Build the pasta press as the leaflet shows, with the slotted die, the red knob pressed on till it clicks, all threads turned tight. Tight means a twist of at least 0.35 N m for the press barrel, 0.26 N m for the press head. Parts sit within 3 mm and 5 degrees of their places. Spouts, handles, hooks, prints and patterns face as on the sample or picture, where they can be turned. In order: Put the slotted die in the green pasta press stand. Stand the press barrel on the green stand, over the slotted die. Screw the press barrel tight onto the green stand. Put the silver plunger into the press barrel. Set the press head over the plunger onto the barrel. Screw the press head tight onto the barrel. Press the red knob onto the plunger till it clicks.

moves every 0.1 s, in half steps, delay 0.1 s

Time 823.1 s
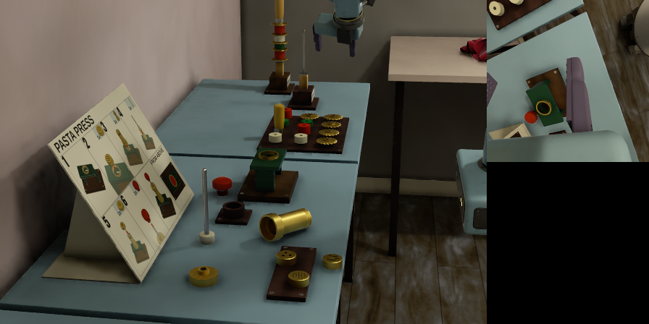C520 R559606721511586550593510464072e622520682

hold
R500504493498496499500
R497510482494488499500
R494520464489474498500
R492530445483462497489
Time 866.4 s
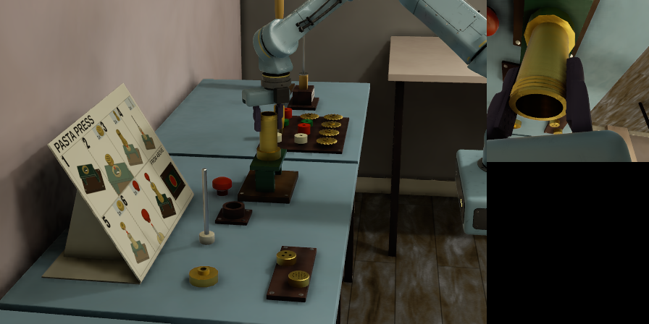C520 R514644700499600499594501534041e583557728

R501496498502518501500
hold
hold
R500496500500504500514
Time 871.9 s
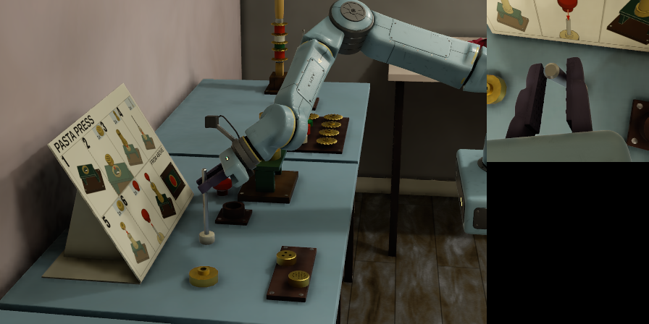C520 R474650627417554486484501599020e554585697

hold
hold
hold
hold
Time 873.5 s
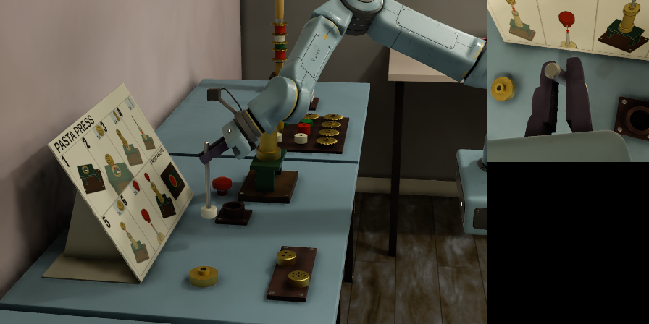C520 R476636630417554486484501599008e559575699

hold
R503492507
R508480517500502500500
R515464533500506500500
R521454549500508500500
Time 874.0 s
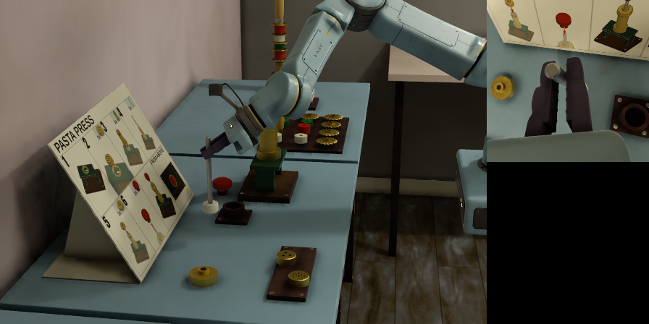C520 R477633632417554487485501599008e560573700

R526446564500510500500
R530442573500512500500e551442543
R532444577500512500500
R532446577500510500500
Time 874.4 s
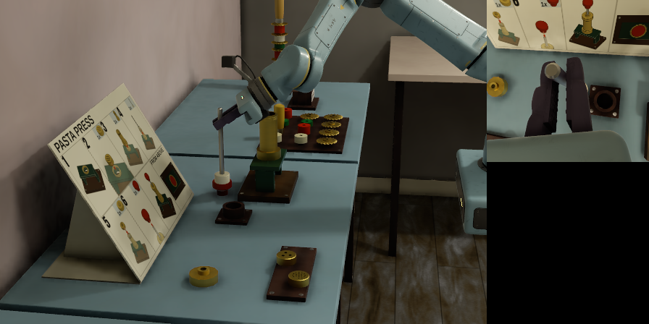C520 R483622646416554493492501600008e569561708

R532446577500510500500
R532450577500512500500e564450533
R533452580500512500500e565454531
R535452581500510500500e570452527
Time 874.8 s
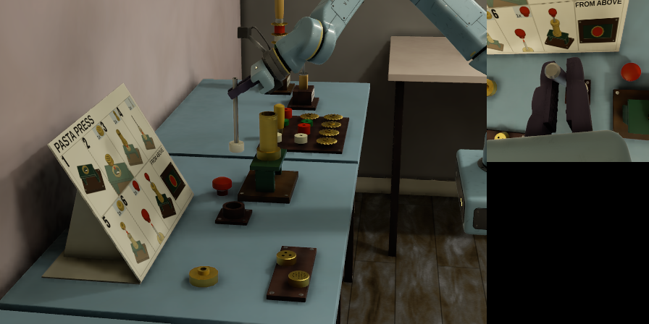C520 R491611663416554500500501600008e583549715

R534452578500510500500e572454521
R532456577500512500500e572458517
R530462573500510500500e566464511
R526468564500508500500e559470508
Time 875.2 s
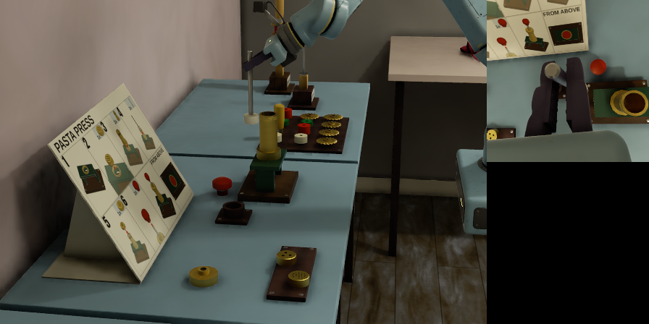C520 R498601680416553506508501600008e599539720

R520478548500506500500e542480505
R513490529500504500500e524490503
R504496512
hold
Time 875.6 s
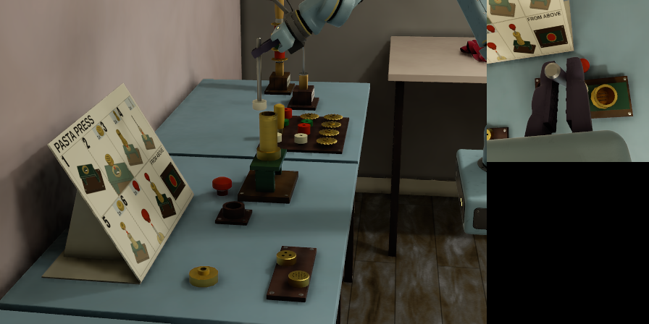C520 R503597689416553509512501599008e609534721

hold
hold
R505502508
R507504516
R513506529
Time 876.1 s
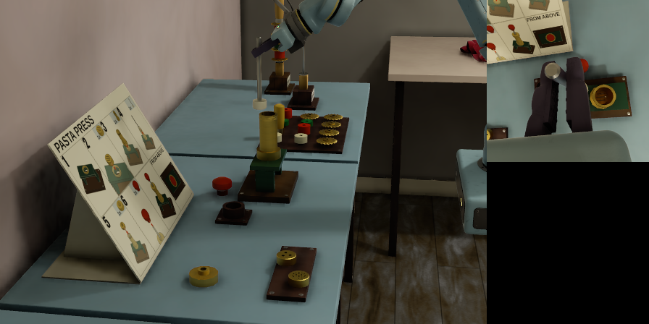C520 R503597690416553509512501599008e610534721

R516510538
R517514537
R514516530e510510525
R508518517e502512523
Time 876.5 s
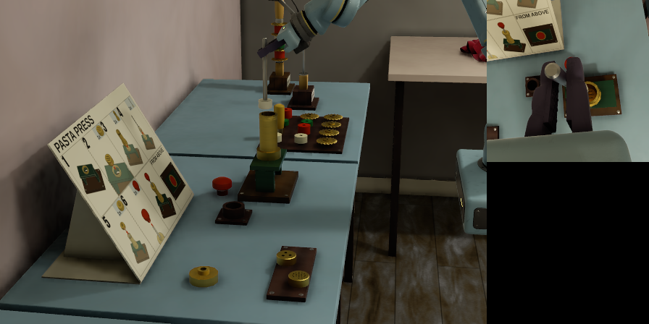C520 R506599697416553509512501599008e613534725

R504520509e494512517
R500518500e490512513
R500518500e488512511
R500526500e483516515
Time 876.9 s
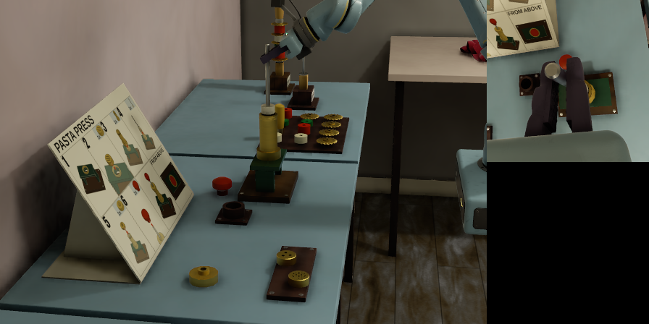C520 R507603699416553509512501599008e613537729

R500536500e477524521
R500548500e471534527
R500556500e467540531
R500560500e465544530
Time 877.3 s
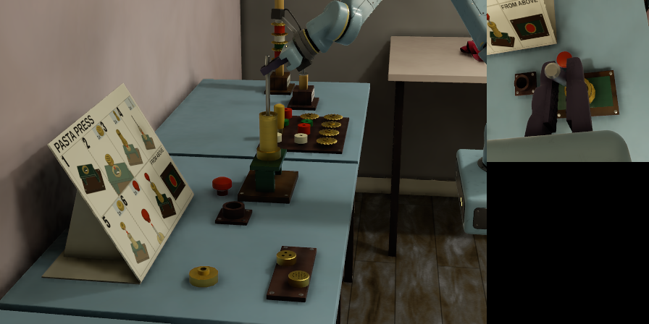C520 R507610699416553510512501599008e608542734

R500560500e466544528
R502548501e472538522
R501534498e479528515
R500522500
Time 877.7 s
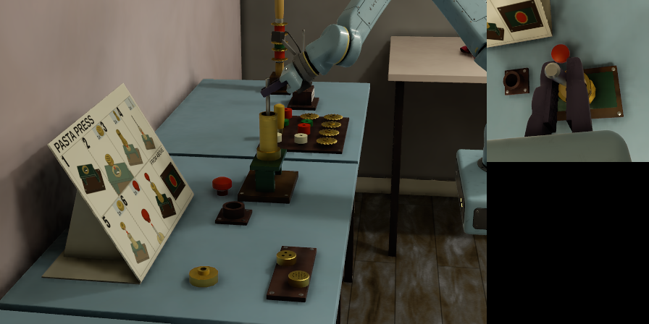C520 R507623699416553509512501599008e601551740

R500510500
hold
R500502500
hold
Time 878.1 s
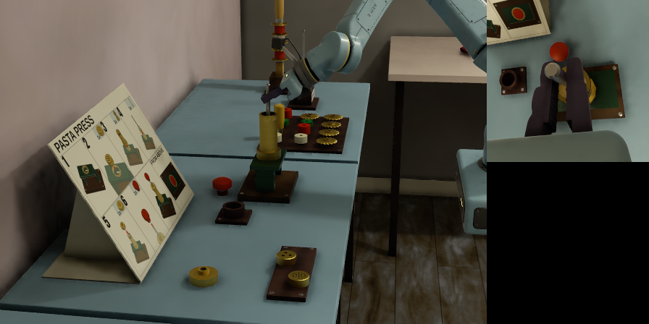C520 R507625699416553509512501599008e600553741

hold
R500502500500500500514
hold
hold
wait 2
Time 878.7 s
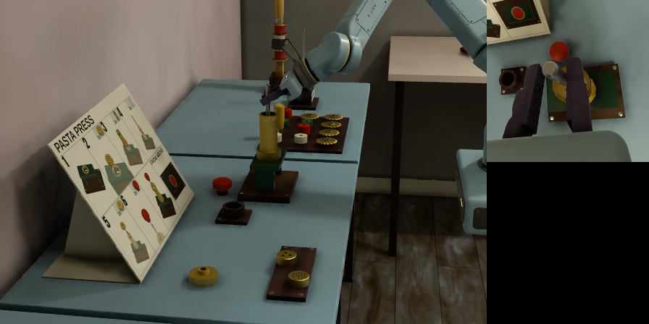C520 R507626699416553509512501599023e599554742

hold
R502500501
R503498502
R511496502
R519492500
R526492485500498500500
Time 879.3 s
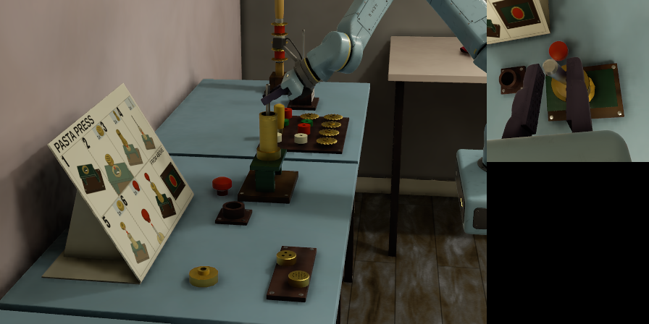C520 R508625699416553509512501599023e600553742

R525496464500496500500
R514506436500494500540
R496520412500490500540e445516468
R484534382498484499540e421534460
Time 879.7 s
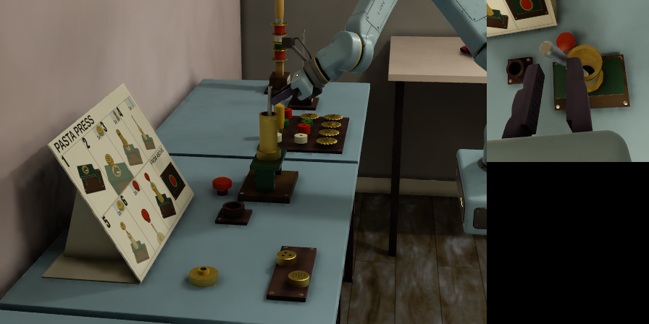C520 R512624694415552509511500599023e600550739

R495502492501500498500e502500501 B500500500
R492502490503498499500 B500500500
R499490544502506501473
R502494523
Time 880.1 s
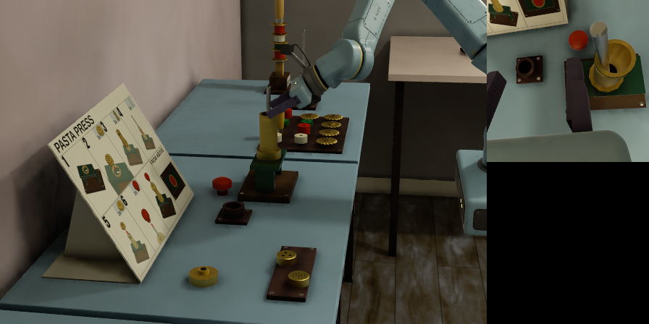C520 R511625689415551511512498599063e596551736

hold
hold
hold
hold
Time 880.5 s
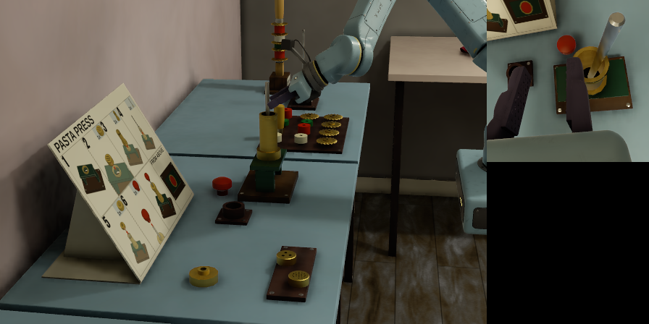C520 R512625693415551511513499599029e598550737

hold
hold
hold
hold
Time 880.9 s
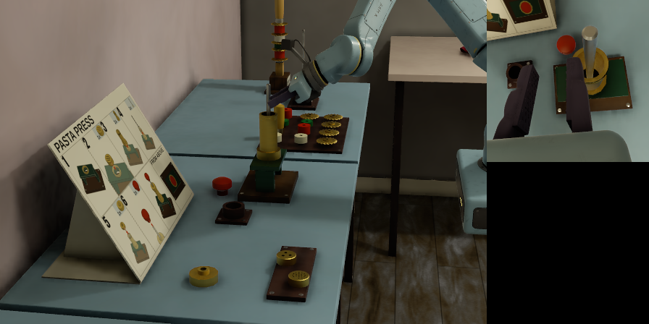C520 R512625693415551511513499599028e598551737

hold
hold
hold
hold
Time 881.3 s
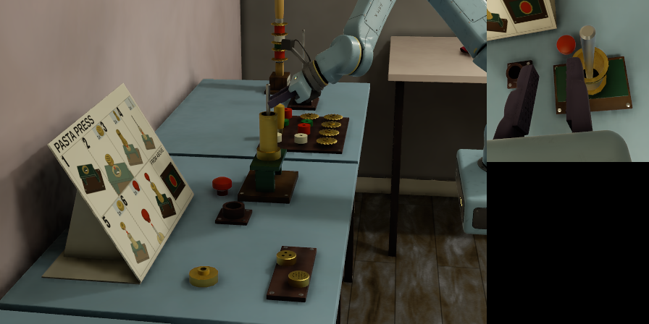C520 R512625693415551511513499599028e598551737

R494506487500498500540
R490512470500496500540
R482522446500494500540e452524482
R474528425500492500532e435536471
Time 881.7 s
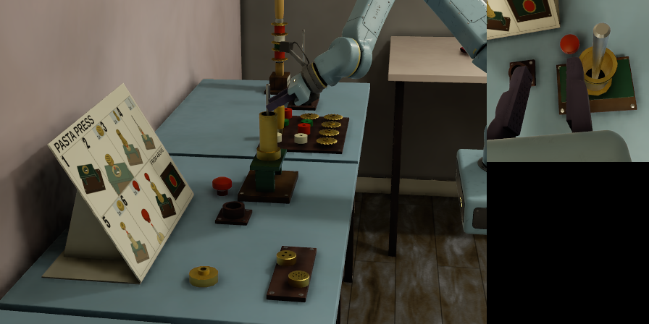C520 R510626690415551510511499599040e596552736

R467536409500490500500e426542461
R468538404500488500500e427544454
R467538402500486500500e429546451
R466538403500486500500e433548449
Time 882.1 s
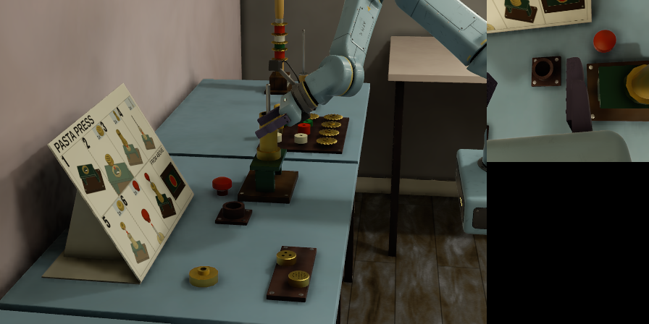C520 R504633671414551504504499600072e580561728

R467538402498488499500e438550445
R467538402498488499500e443552441
R467538402500488500500e447552438
R468538404500488500500
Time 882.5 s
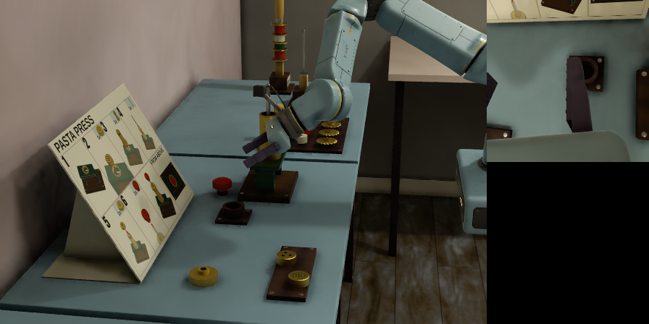C520 R496642650415552496495500600072e566571716

R467540402498486499500
R467540402497486501500
R467540402499488502500
R467540402500488500500e471556430
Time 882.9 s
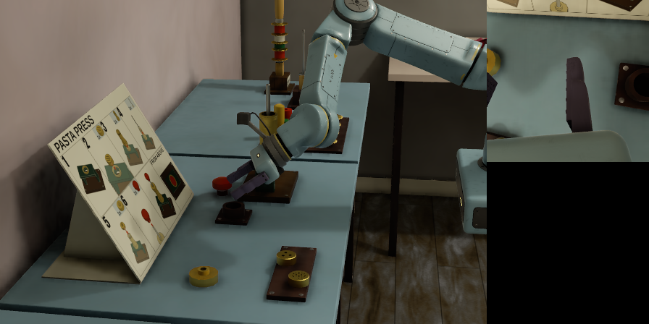C520 R488650629416552487485500599072e556583702

R468538404498486499500e474562432
R467540406498486499500
R468540412500488500500
R474536420500490500500
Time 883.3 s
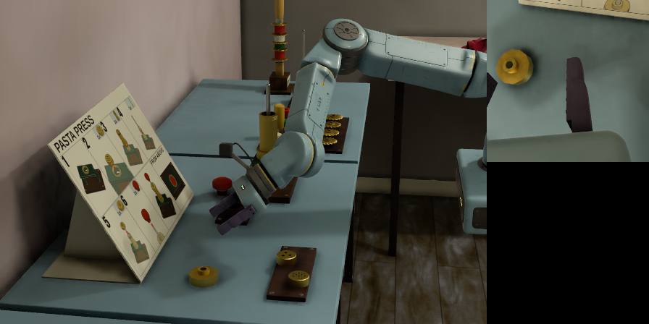C520 R481660608417553480476501597072e550595686

R480526445497492501500
R488518467497494501500
R492508486
hold
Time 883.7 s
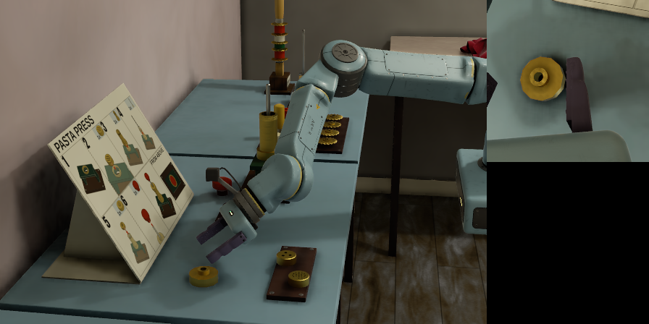C520 R476666595419552475471501596072e549603674

R500498500
hold
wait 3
R500498500
hold
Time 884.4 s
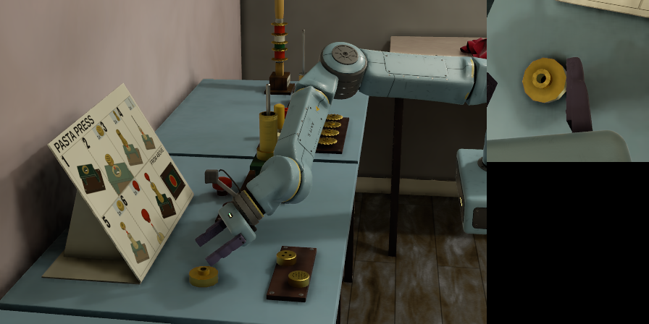C520 R476666594419552474470501596072e549604674

hold
hold
R499510497500500500494
R499522494
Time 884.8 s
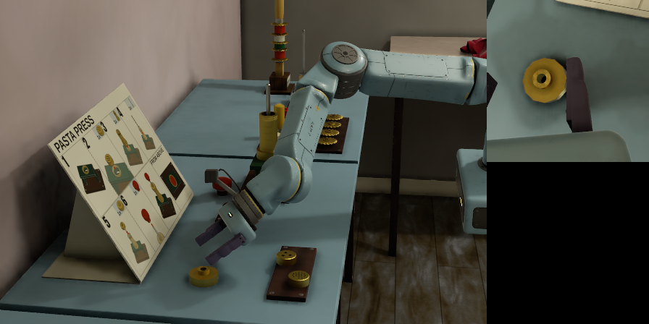C520 R476666594419552474471501596072e549604674

R497536493
R496542491501500498500
R496542491
R496532491
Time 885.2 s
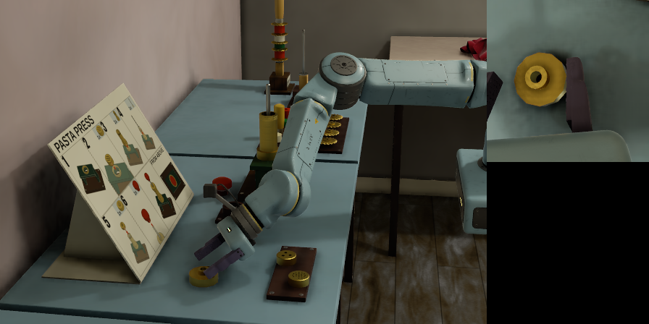C520 R475674592419553474471501596066e548609672

R496520495
R498510496
hold
R500502500
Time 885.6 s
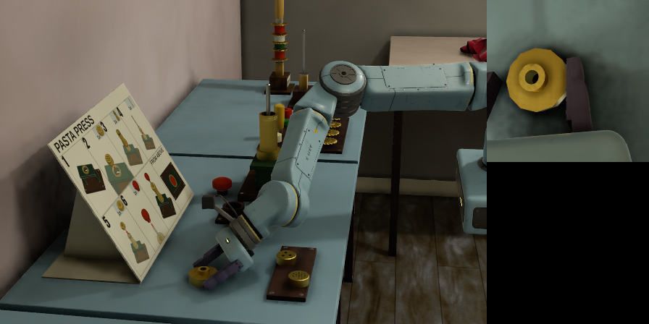C520 R474678591419553475471501596066e548613669

R500500500500500500460
R500500500500500500460
R500498500500500500460
R500500500
hold
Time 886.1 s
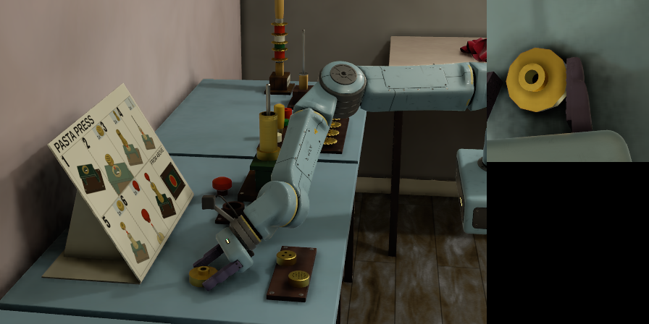C520 R474678591419553475471501596065e548613669

R500500500500500500460
R500500500500500500460
R500500500500500500490
R500500500500500500490
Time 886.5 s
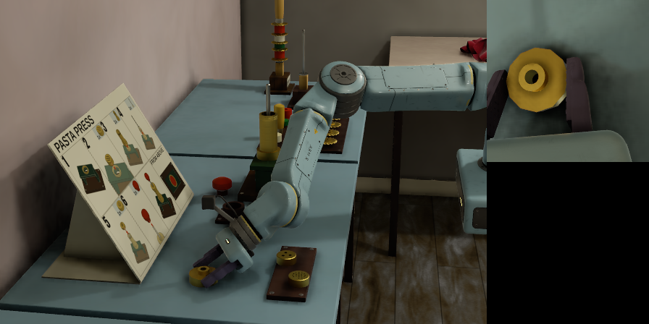C520 R474678591419553475471501596055e548613669

R500496500500500500490
R500490500
R501476503
R503462507
R503452511e500468519
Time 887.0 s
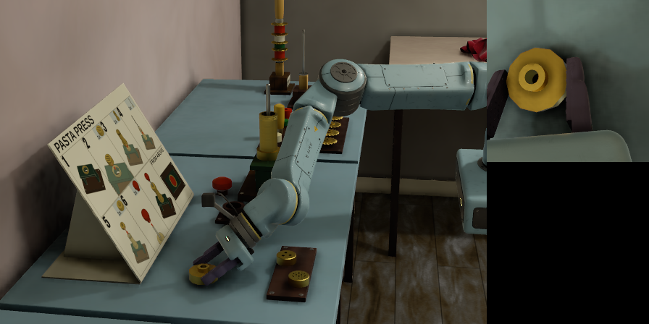C520 R474676591419553475470501596054e548611669

R504452512
R503462511
R501474506
R501488503
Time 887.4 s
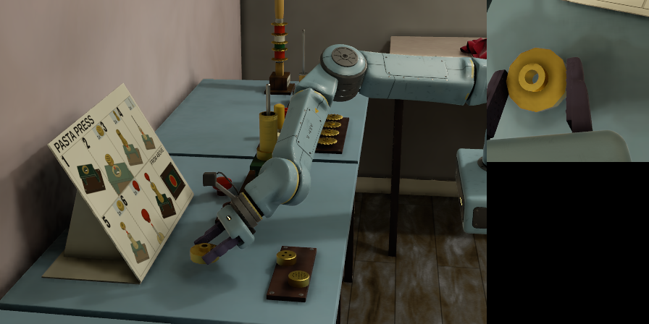C520 R475667594419553475470501596054e548604673

hold
hold
hold
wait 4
R505492508
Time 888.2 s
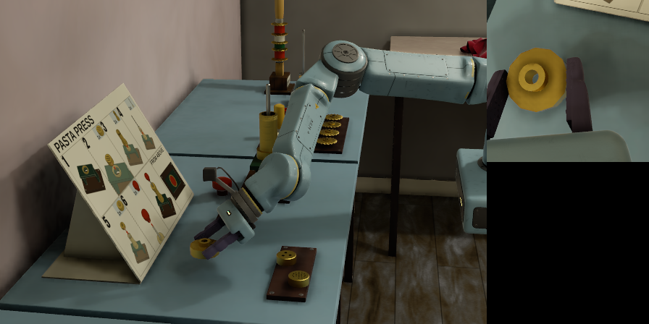C520 R475665594419553475470501596054e549603674

R509480520
R514462542499502502500
R520450559
R525446573500502500500
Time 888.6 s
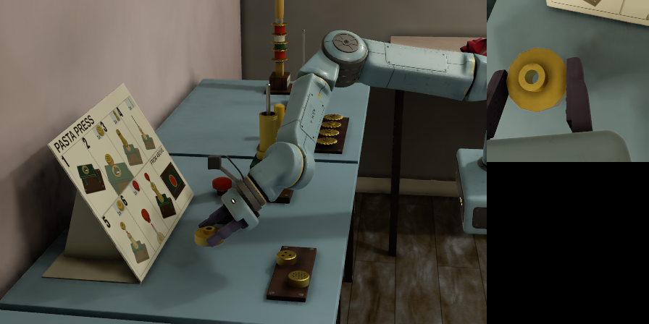C520 R478660600419552475471501596054e549598679

R527444581e520440578
R529442586500502500500e526440582
R530444587e534436578
R532444588500504500500e539438577
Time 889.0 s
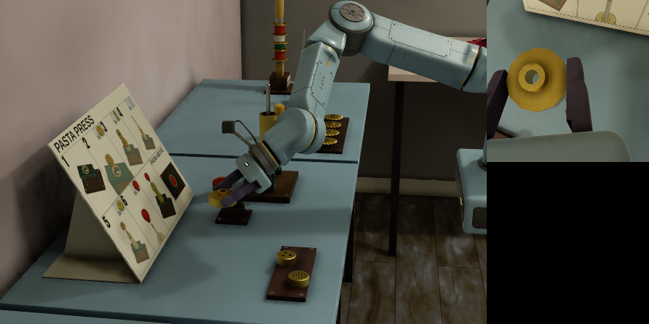C520 R484647618418552476472501596054e554585695

R530446587
R529448589
R531446590500502500500
R531446590
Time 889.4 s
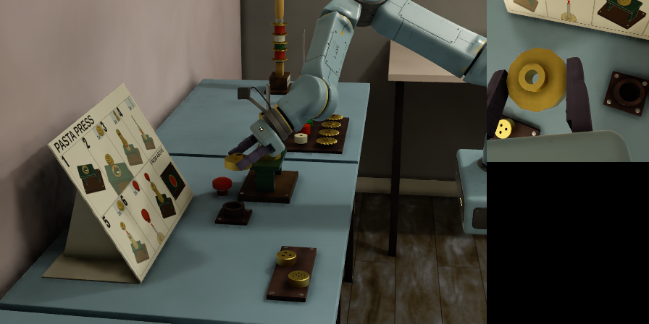C520 R491636637418552477473501596054e564572711

R531446590500504500500e567446566
R530450587e570450562
R531450590e577450558
R532448593498502499500e583450552
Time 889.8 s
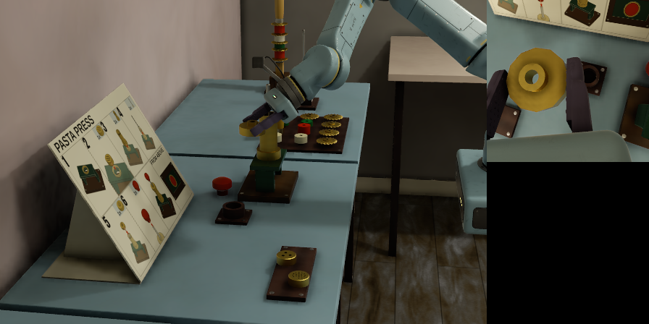C520 R499625656417552478475500597054e578560725

R531450590e586452544
R530452587500502500500e587456538
R531452590e590458533
R528458584500502500500e583464526
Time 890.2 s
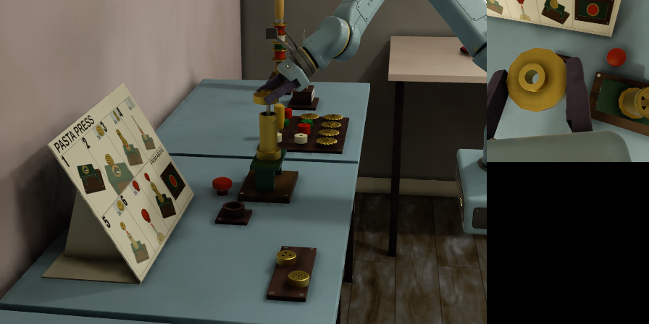C520 R506614676417552479476500597054e598549735

R524466574
R517476556500502500500
R511486535500502500500
R503494514
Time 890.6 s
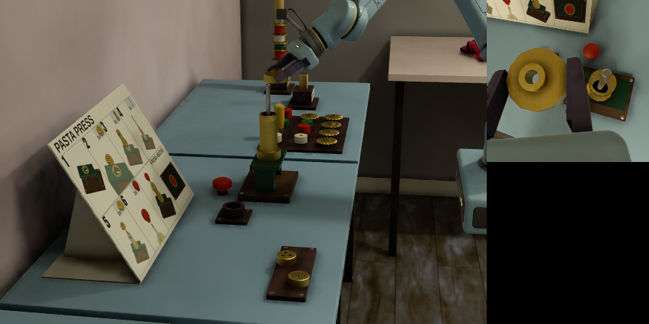C520 R511607690417552480477500597054e613543739

R501498506
hold
hold
R496502507
R492504516
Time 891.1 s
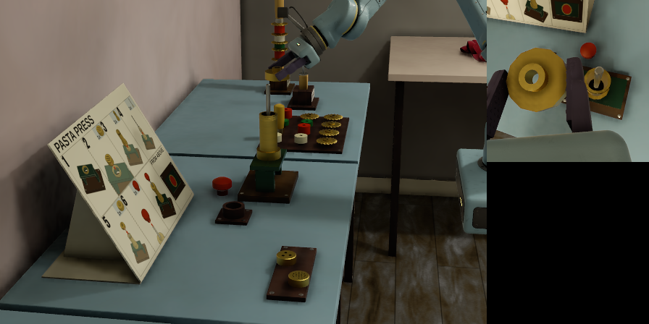C520 R512607691417552481477500597054e615542739

R488510530
R485514540
R481516545
R482518543
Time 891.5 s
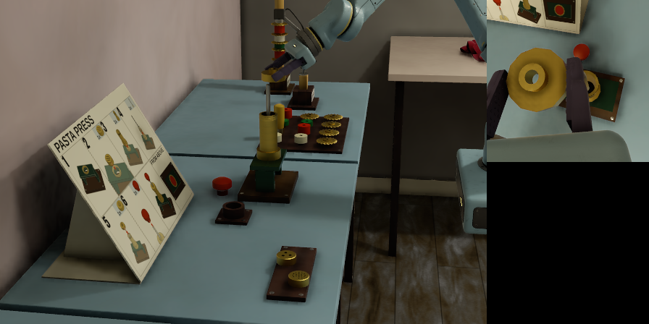C520 R509609697417552481477500597054e615544742

R490520531
R494520517
R499520506
R500518500
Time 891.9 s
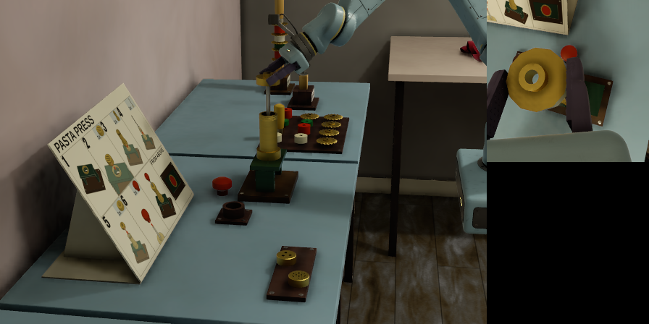C520 R506614704417552481477500597054e613549747

R500520500
R500524500
R500534500
R501542498
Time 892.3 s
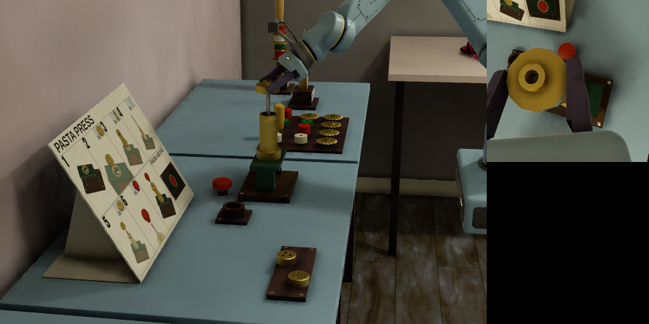C520 R506618704417552481477500597054e611554750

R500546500
R502546501
R500536500
R501524498
